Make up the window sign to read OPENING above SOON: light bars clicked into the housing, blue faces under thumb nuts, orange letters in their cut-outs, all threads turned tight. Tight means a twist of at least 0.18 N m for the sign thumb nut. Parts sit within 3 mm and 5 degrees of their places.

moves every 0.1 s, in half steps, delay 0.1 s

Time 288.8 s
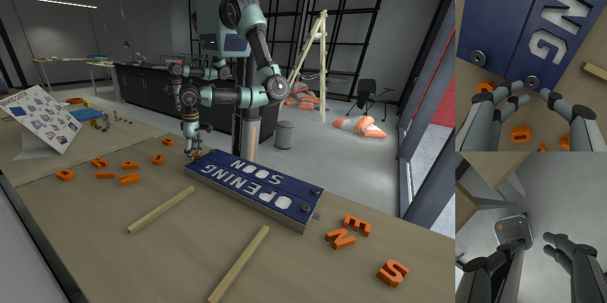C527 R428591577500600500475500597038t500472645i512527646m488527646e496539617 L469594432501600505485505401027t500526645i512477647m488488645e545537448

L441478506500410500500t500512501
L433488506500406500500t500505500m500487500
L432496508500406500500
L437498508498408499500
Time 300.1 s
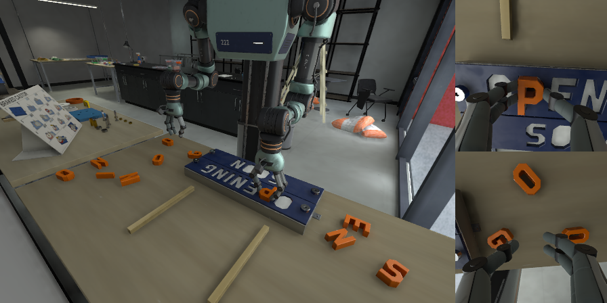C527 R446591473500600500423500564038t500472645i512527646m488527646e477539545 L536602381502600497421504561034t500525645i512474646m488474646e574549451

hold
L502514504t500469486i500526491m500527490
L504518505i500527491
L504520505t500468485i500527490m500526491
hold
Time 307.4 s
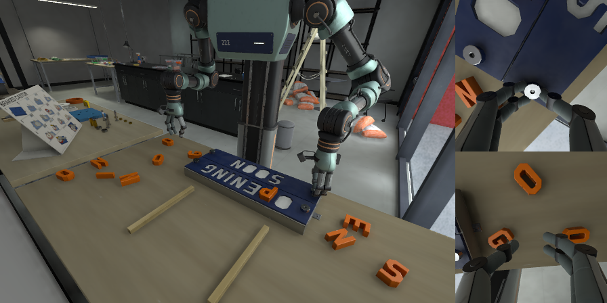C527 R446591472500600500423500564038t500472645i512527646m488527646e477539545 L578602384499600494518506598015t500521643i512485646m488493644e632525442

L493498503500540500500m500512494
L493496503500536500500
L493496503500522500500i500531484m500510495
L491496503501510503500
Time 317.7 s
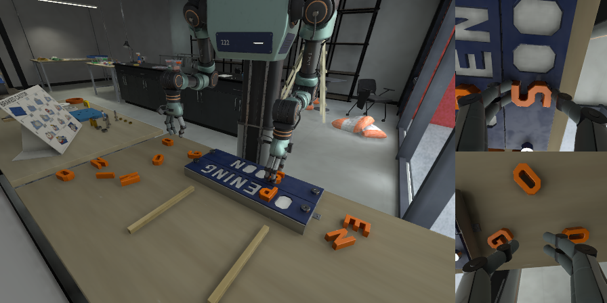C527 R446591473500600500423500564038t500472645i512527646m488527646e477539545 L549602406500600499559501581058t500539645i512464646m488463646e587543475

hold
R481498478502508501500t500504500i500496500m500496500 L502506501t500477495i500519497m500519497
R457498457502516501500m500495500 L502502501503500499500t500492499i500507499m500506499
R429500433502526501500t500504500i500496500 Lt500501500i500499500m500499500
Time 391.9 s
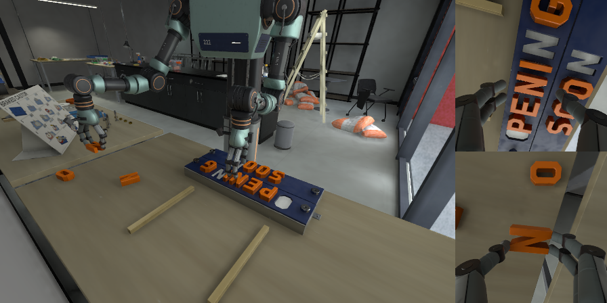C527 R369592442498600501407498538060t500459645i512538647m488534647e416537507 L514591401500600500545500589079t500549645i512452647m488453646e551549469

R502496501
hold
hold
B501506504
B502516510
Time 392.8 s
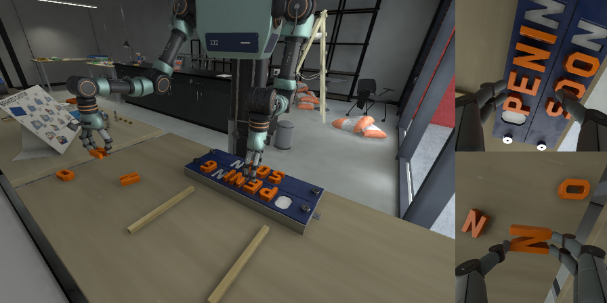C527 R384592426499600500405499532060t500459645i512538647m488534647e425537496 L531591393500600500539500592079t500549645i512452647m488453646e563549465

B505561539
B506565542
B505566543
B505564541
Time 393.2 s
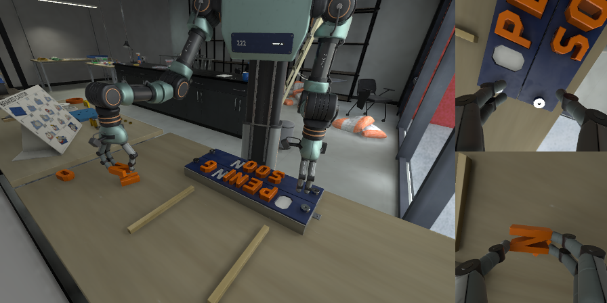C527 R419591396498600500402498521060t500459645i512538647m488534647e449537472 L569591381500600500528500596079t500549645i512452647m488453646e590549457

B505562540
B505558538
B504551533
B504544529
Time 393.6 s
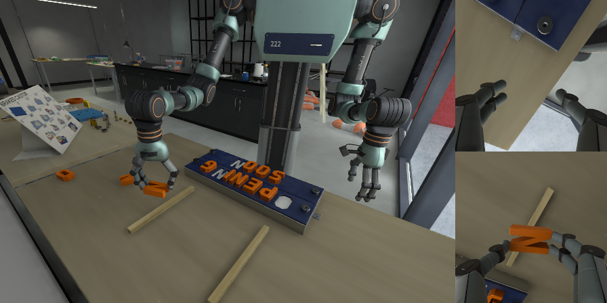C527 R456591371498600500400498509060t500459645i512538647m488534647e478537450 L607592375500600500516500599079t500549645i512452647m488453646e619549452

B503533522
B502522515
B501511508
hold
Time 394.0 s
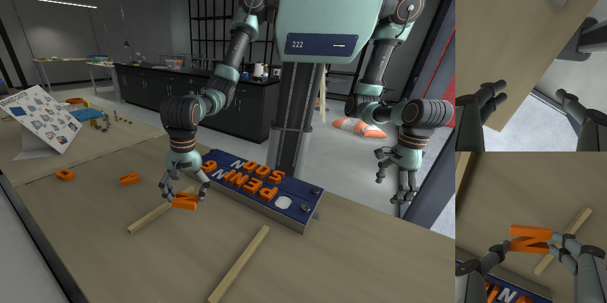C527 R477591361498600500400498503060t500459645i512538647m488534647e496537438 L627592373499600500510500599079t500549645i512452647m488453646e636549451

hold
hold
hold
hold
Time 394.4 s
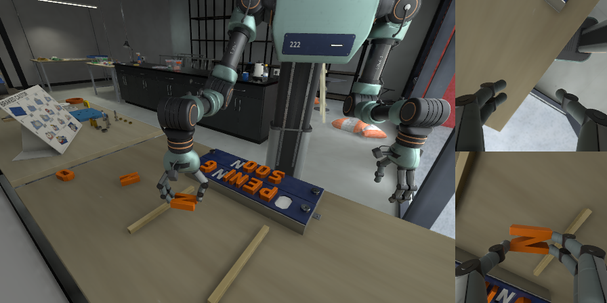C527 R474592361498600500400498503060t500459645i512538647m488534647e496537438 L625591373500600500510500599079t500549645i512452647m488453646e636549451

hold
hold
hold
R501498506500498500500
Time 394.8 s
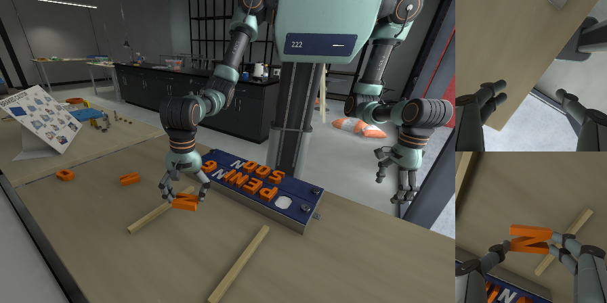C527 R475591361498600500400498503060t500459645i512538647m488534647e496537438 L626591373500600500510500599079t500549645i512452647m488453646e636549451

R514498526500488500500
R529498553500476500500
R548498587500462500500
R559496609500450500500
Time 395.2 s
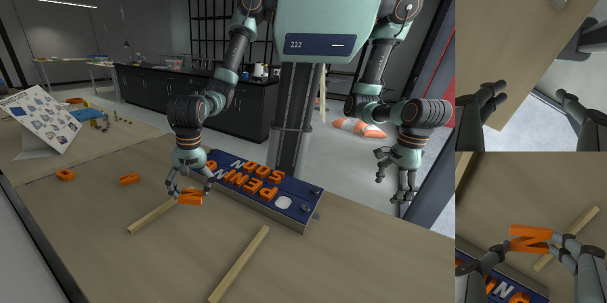C527 R479591368498600500401498490060t500459645i512538647m488534647e496540444 L626592373500600500510500599079t500549645i512452647m488453646e636549451

R564498620500444500500
R566498621500444500500
R565498616501444498500
R566500614501444498500
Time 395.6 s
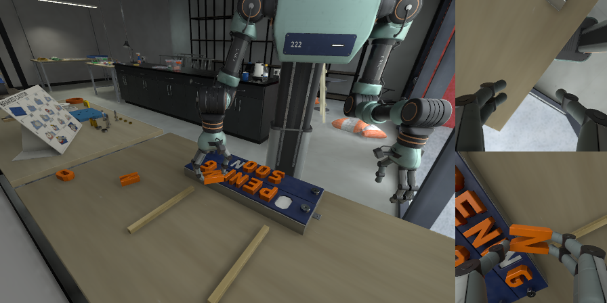C527 R493591394498600498413497451060t500459645i512538647m488534647e500545470 L626591373500600500510500599079t500549645i512452647m488453646e636549451

R565500616503446499500
R565498618503446499500
R563498614501446498500
R557502606500452500500
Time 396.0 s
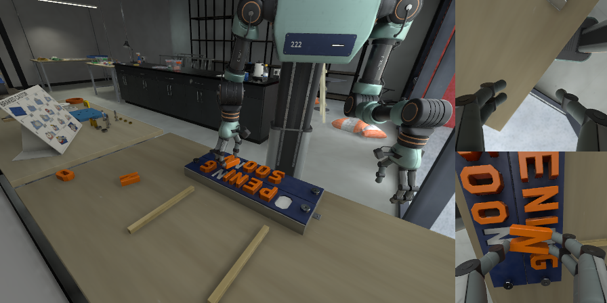C527 R507591418499600499440498420060t500459645i512538647m488534647e508544495 L626591373500600500510500599079t500549645i512452647m488453646e636549450

R540508573500470500500
R522514539
R508510513
hold
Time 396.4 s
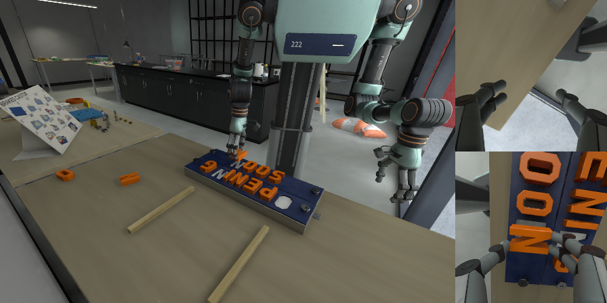C527 R515593432499600498456498410060t500459645i512538647m488534647e521538512 L626591374500600500510500599079t500549645i512452647m488453646e636549450

hold
hold
R499522502501504498500t500525495i500480496m500480495
R500542500501506498500t500530493i500476495m500476494
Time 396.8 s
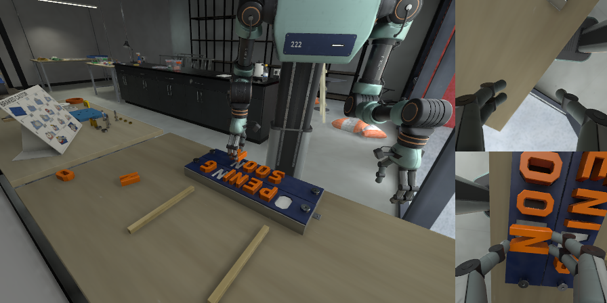C527 R515594432500600498455498411060t500459645i512538647m488534647e522538512 L626591373500600500510500599079t500549645i512452647m488453646e636549450

R500536500t500531492i500475494m500475493
R500522500
R501518503
R502516504
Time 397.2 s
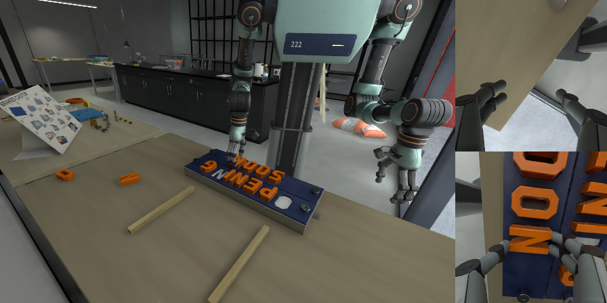C527 R515601431500600499453499412059t500459645i512537646m488534646e522538511 L626591373500600500510500599079t500549645i512452647m488453646e636549450

R501512506
R501510506501500498500
hold
hold
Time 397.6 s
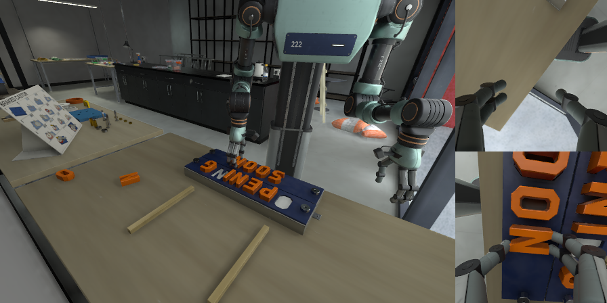C527 R515602431501600498453499412059t500460645i512538646m488534646e522538511 L626591373500600500510500599079t500549645i512452647m488453646e636549450

R499506504t500523496i500481497m500481496
R501502503t500508499i500493499m500493499
Rt500499500i500501500m500501500
R501502503500500500500t500498500i500502500m500502500
R501498503t500497500i500503500m500503500
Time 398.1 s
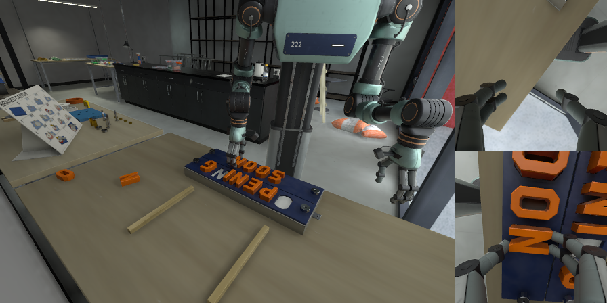C527 R515602431501600499453499412063t500458645i512539646m488535646e522538511 L626591373500600500510500599079t500549645i512452647m488453646e636549450

R501490503t500497500i500504500m500504500
R497468501t500491500i500510500m500514500
R488450497t500494500i500508500m500512500
R462456489500502500500
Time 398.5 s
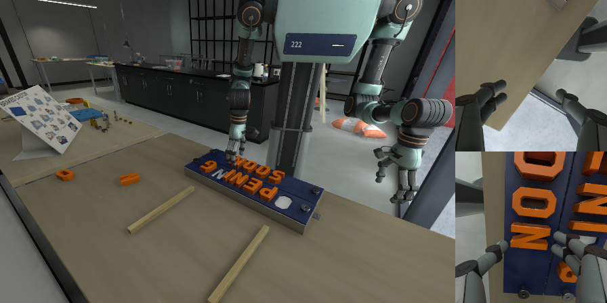C527 R514596431500600499453499412079t500450645i512547646m488546647e518538511 L626591373500600500510500599079t500549645i512452647m488453646e636549450

R433470482500506500500i500502500m500503500
R416480475500508500500
R408490472500508500500
R406496471500508500500
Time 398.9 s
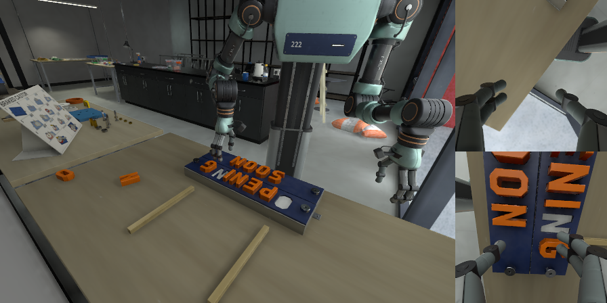C527 R497592426500600499449499414082t500450645i512549646m488549646e484530505 L625591373500600500510500599079t500549645i512452647m488453646e636549450

R399496468500508500500
R392496466500508500500
R387498468500508500500
R383498470499510502500
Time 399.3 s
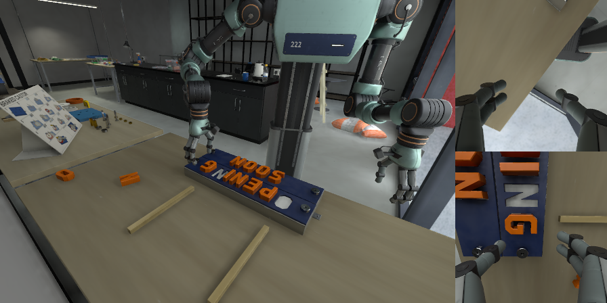C527 R473592419500600500443500418082t500450645i512549646m488549647e460512495 L626591373500600500510500599079t500549645i512452647m488453646e636549450

R383498477499510502500
R383498484499508502500
R383498491499508502500
R384498497499510502500
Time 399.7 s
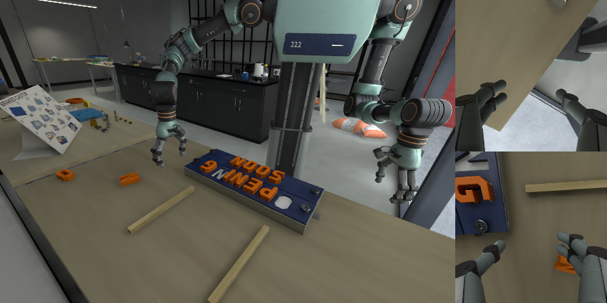C527 R447592415500600499438499422082t500450645i512549646m488549647e453502488 L625591373500600500510500599079t500549645i512452647m488453646e636549451

R379498498499510502500
R380502499499510502500
R391516501501508503500
R401532501501508503500
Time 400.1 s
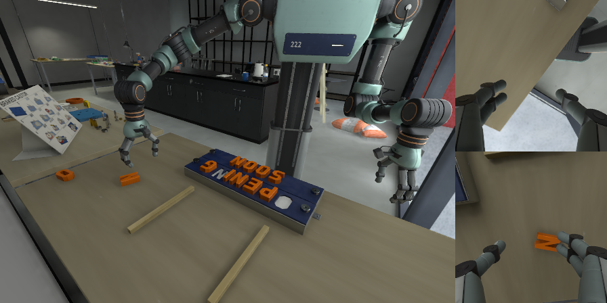C527 R421593414500600499432499427082t500450645i512549646m488549647e454506482 L626591373500600500510500599079t500549645i512452647m488453646e636549451

R435538500502506501500
R470534502502504501500
R489520502
hold
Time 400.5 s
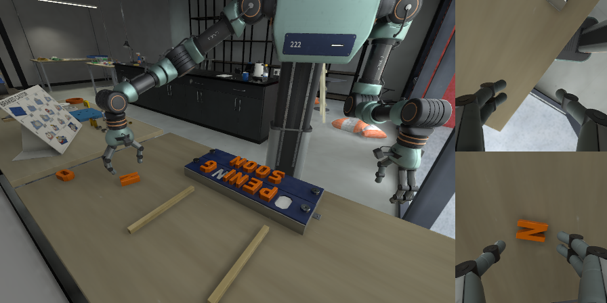C527 R411600414500600500429500429082t500450645i512549646m488549647e457514474 L625591373500600500510500599079t500549645i512452647m488453646e636549451

R503498502
R503498502499500502500
hold
hold
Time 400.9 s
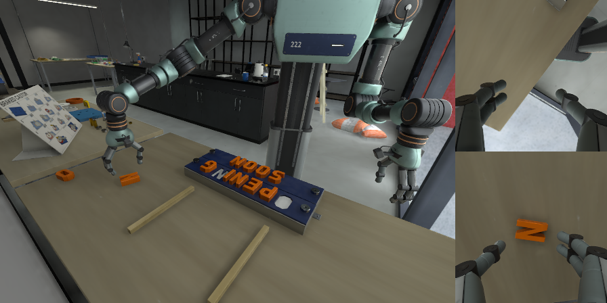C527 R411601414499600499430499429082t500450645i512549646m488549647e458515473 L626591373500600500510500599079t500549645i512452647m488453646e636549451

hold
hold
R503496502
R505494503
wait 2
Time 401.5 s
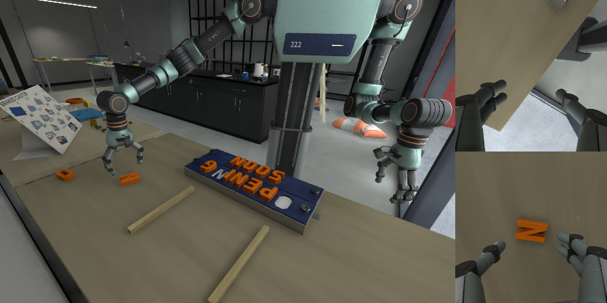C527 R411600414499600499430499429082t500450645i512549646m488549647e458514474 L626591373500600500510500599079t500549645i512452647m488453646e636549451

R503498499
hold
R503502502
R502508504
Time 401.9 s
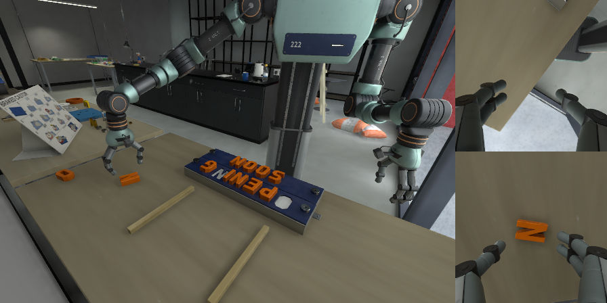C527 R411600414499600499429499429082t500450645i512549646m488549647e458515474 L626591373500600500510500599079t500549645i512452647m488453646e636549451

R502518501
R502526501
R502532501
R501532503
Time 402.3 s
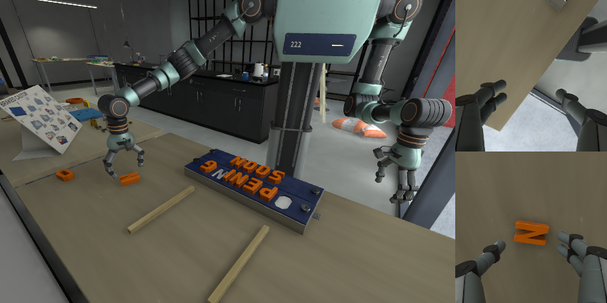C527 R411606414499600499429499429082t500450645i512549646m488549647e461518470 L626591373500600500510500599079t500549645i512452647m488453646e636549451

R503528502
R502518501
R502508501
hold
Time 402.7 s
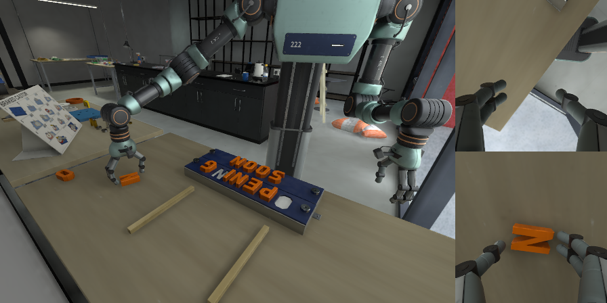C527 R411611414499600499429499429082t500450645i512549646m488549647e462520467 L626591373500600500510500599079t500549645i512452647m488453646e636549451

R502500504
hold
hold
Rt500506500i500494500m500495500
R503496502500502500500
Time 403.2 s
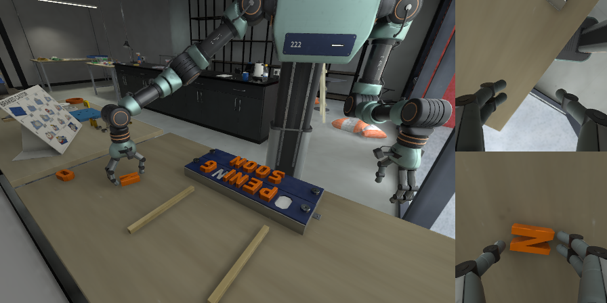C527 R411612414499600499430499429082t500450645i512549646m488549647e463521467 L626591373500600500510500599079t500549645i512452647m488453646e636549451

R502496504m500495500
R501496503i500495500m500495500
Ri500495500m500495500
Rt500504500i500495500m500495500
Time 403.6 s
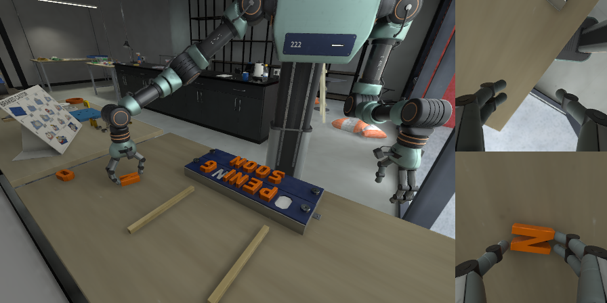C527 R411612414499600499429499430070t500455645i512543646m488543646e463521467 L626591373500600500510500599079t500549645i512452647m488453646e636549451

Rt500505500i500495500m500495500
Rt500505500i500495500m500495500
R503496502499500502500t500499500i500500501m500495500
Rm500495500
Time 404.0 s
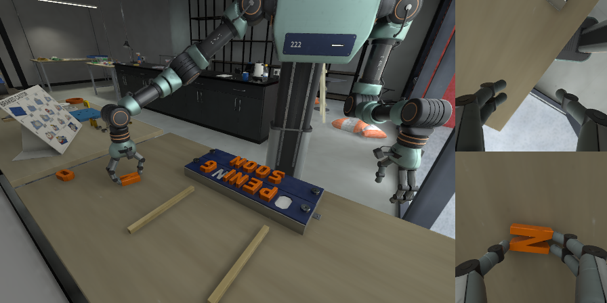C527 R411612414499600499429499430064t500458645i512540646m488537647e463521467 L626591373500600500510500599079t500549645i512452647m488453646e636549451

Rm500495500
R502498501t500505500i500497499m500498500
Rt500514499i500491499m500493499
R502496501t500521497i500486498m500488498
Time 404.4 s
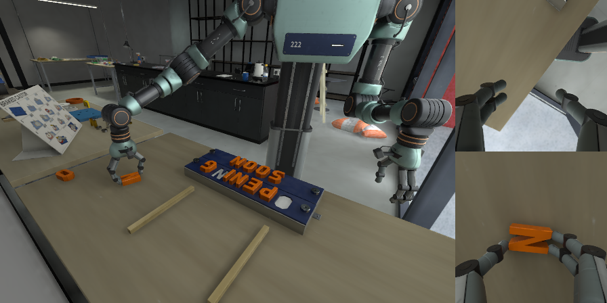C527 R411612414499600499429498430064t500456645i512540647m488535647e462521467 L626591373500600500510500599079t500549645i512452647m488453646e636549451

R502492501t500522496i500485498m500486497
R502482501t500522496i500483497m500483497
R503462502
R505442503
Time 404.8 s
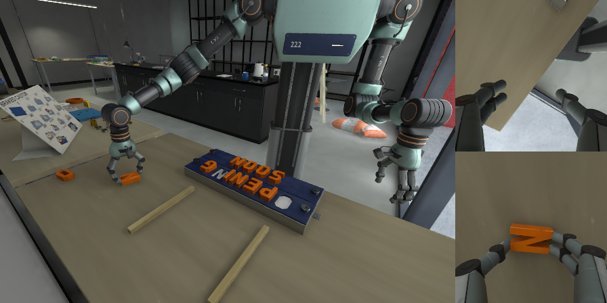C527 R411610414499600499429498430060t500460645i512539647m488535647e462520468 L626591373500600500510500599079t500549645i512452647m488453646e636549451

R525422502500496500500
R552412501500490500500
R585434502500488500500
R610466501499488497500
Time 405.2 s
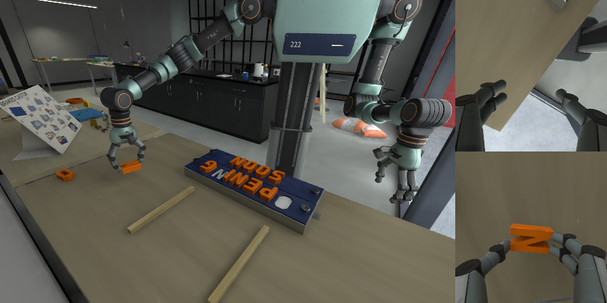C527 R416595414498600499431498427060t500460645i512539647m488535647e455509480 L625591373500600500510500599079t500549645i512452647m488453646e636549451

R621486502499486497500
R626494502501486498500
R626498502501486498500
R621498502498488499500
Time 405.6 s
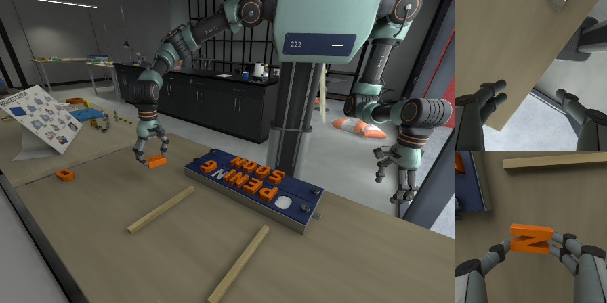C527 R441591414498600499439498421060t500460645i512539647m488535647e452501487 L626591373500600500510500599079t500549645i512452647m488453646e636549450

R621498502498488499500
R619498502500488500500
R621496499500486500500
R623496500500486500500
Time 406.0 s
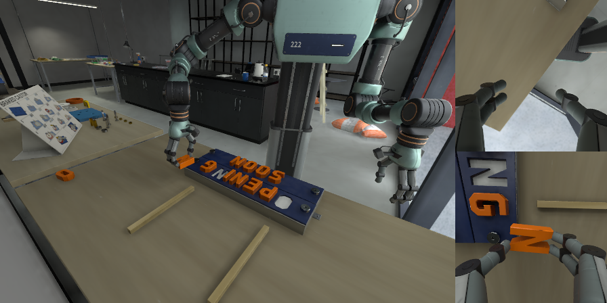C527 R470591414498600499448498415060t500460645i512539647m488535647e465519493 L626591373500600500510500599079t500549645i512452647m488453646e636549451

R620498501500488500500
R610500501501490498500
R577504501501494498500
R542512502
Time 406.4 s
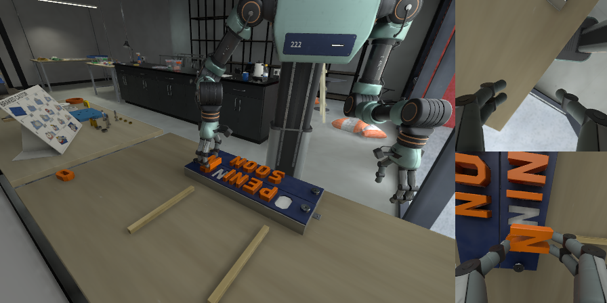C527 R491591414499600498455498411060t500460645i512539647m488535647e486535494 L626591373500600500510500599079t500549645i512452647m488453646e636549450

R518512502
hold
hold
hold
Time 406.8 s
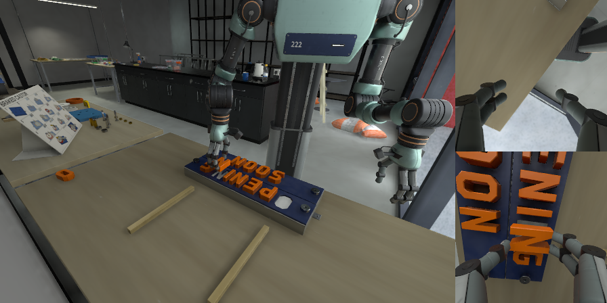C527 R497594414499600499456499410060t500460645i512539647m488535647e495540494 L626591373500600500510500599079t500549645i512452647m488453646e636549450

hold
hold
R500520500500502500500t500525495i500480497m500480496
R499540497500506500500t500530492i500476495m500476494
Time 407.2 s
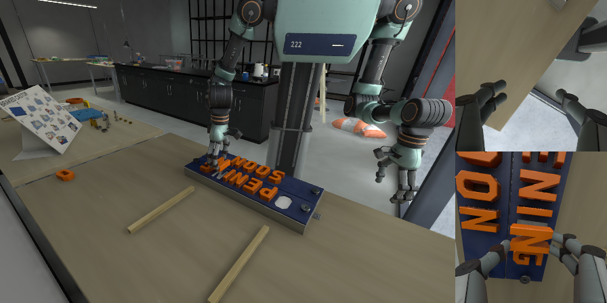C527 R497594414499600499456499410060t500460645i512539647m488535647e495540494 L626591373500600500510500599079t500549645i512452647m488453646e636549450

R501536498t500531492
R502522501i500476495
R502516504
R502514504
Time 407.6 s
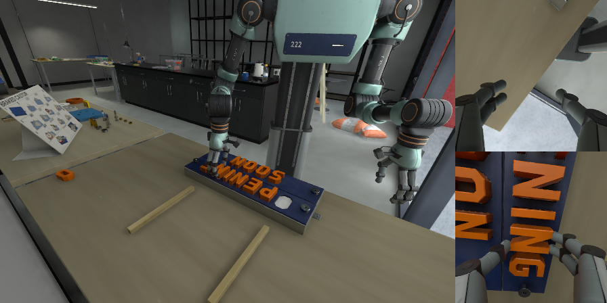C527 R497601413499600499453499412059t500460645i512538647m488535647e500542494 L626591373500600500510500599079t500549645i512452647m488453646e636549450

R502512504
hold
R502508504
hold
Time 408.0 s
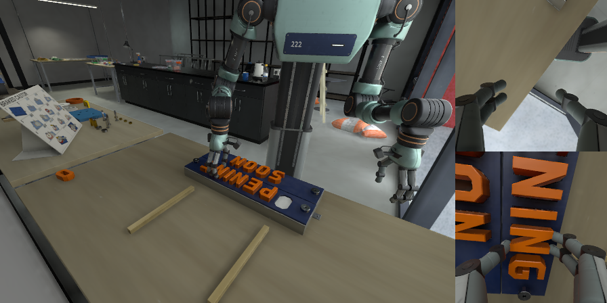C527 R497602414499600498453498412059t500460645i512539646m488535646e500542494 L626591373500600500510500599079t500549645i512452647m488453646e636549450

Rt500524495i500481497m500481496
R502504504t500508499i500494499m500493499
R502502501t500499500i500501500m500501500
R502500501t500498500i500502500m500502500
R502498501501498498500t500497500i500503500m500503500
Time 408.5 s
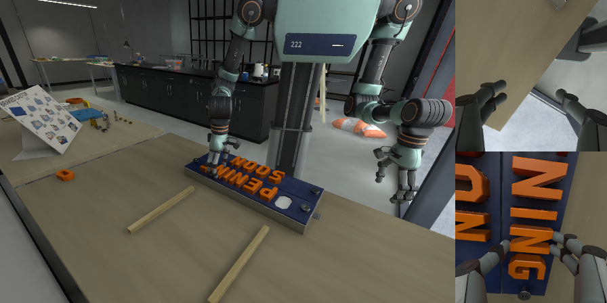C527 R497602413499600499453498412063t500458645i512540646m488536647e500542494 L626591373500600500510500599079t500549645i512452647m488453646e636549450

R502494501t500497500i500504500m500504500
R502490501t500492500i500508500m500511500
R501482503t500494500i500506500
R501474503t500497500m500507500
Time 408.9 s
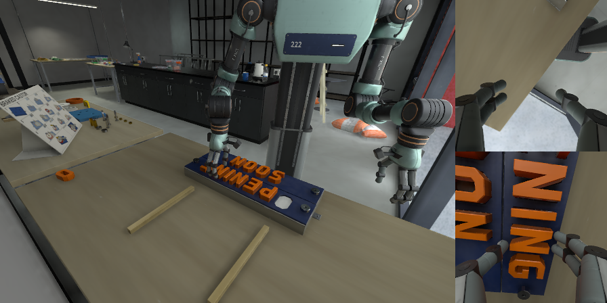C527 R497601413500600499454499411075t500453645i512546647m488543647e499542493 L626591373500600500510500599079t500549645i512452647m488453646e636549450

R501464503i500501500
R502458501
R502464501
R502476501
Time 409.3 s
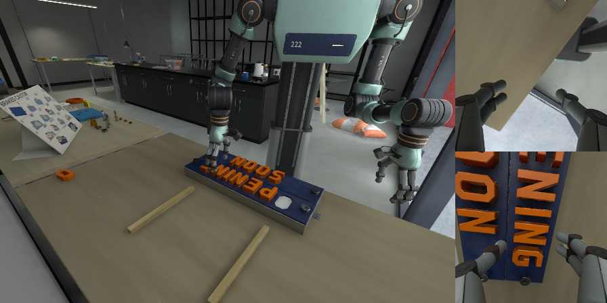C527 R497593413500600499454499411079t500451645i512548646m488548647e495540493 L626591373500600500510500599079t500549645i512452647m488453646e636549450

R501488503
hold
hold
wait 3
R500500500
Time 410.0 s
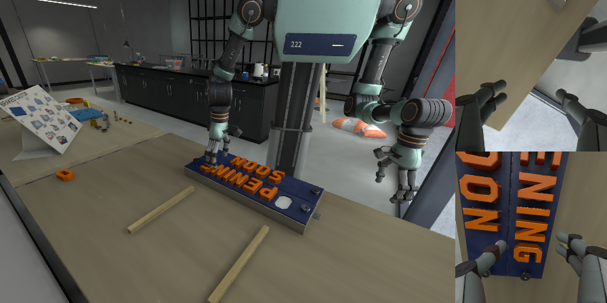C527 R497591414500600499454499411079t500451645i512548646m488548647e494540493 L626591373500600500510500599079t500549645i512452647m488453646e636549450

hold
hold
hold
B499498501
B497491502
